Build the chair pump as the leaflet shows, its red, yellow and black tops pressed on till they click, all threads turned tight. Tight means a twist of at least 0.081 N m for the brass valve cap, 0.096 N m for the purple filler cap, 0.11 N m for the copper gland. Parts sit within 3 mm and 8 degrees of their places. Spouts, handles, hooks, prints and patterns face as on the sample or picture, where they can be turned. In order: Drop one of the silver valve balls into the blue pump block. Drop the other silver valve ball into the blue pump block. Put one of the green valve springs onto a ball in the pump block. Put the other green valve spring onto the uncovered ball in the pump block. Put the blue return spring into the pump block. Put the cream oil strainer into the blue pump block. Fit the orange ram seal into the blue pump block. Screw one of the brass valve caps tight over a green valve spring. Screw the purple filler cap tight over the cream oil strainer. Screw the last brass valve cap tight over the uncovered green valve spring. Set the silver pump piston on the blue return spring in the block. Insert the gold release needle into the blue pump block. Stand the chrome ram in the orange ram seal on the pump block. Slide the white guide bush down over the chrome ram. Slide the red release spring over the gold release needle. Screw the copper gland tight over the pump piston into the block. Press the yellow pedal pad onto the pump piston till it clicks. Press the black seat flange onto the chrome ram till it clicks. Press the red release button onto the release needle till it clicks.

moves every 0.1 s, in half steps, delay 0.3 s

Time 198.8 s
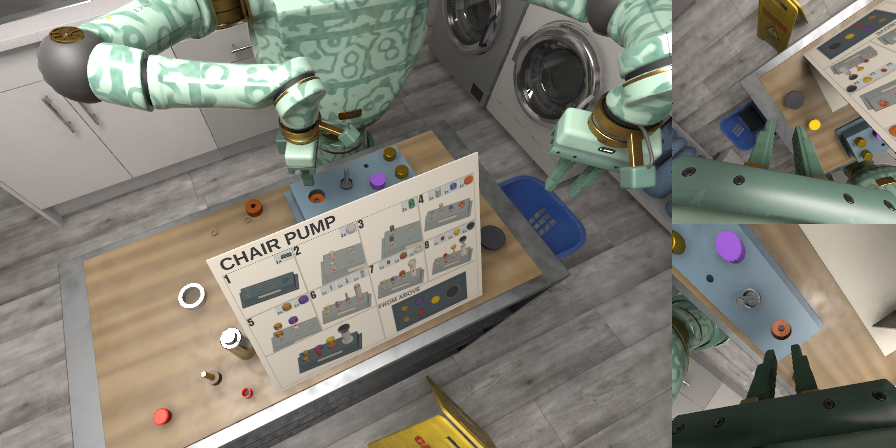C561 R483651360501600501494501400020e411582358 L584624331500600501407500536024e609589395

B504480512
B507467520
R494502496500500500500 B509456526
B511447531
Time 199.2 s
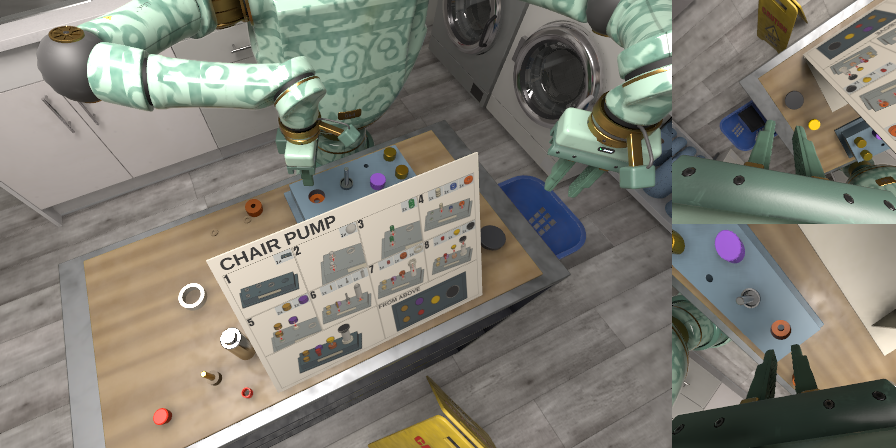C561 R483650360501600500494500400020e411582357 L584624331500600501407499536024e608589395

B513443534
B512444533
B511448531
B509456526
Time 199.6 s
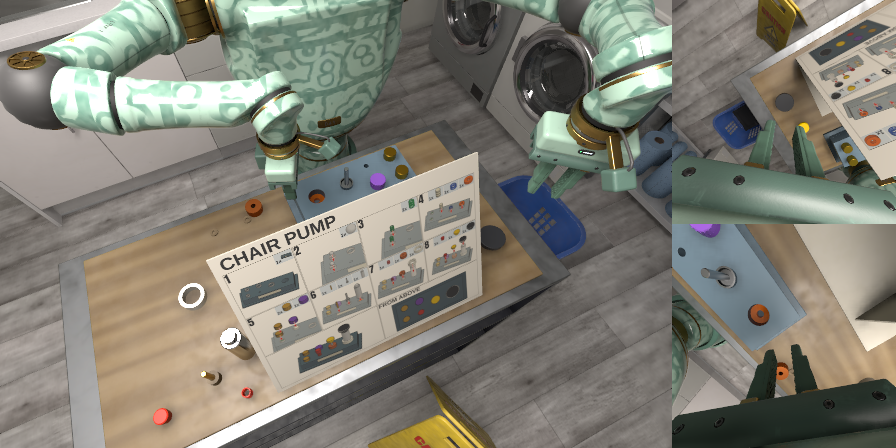C561 R473651351500600500502500400020e402582342 L576624330500600501404500528024e596589396

B507466520
B504480512
hold
hold
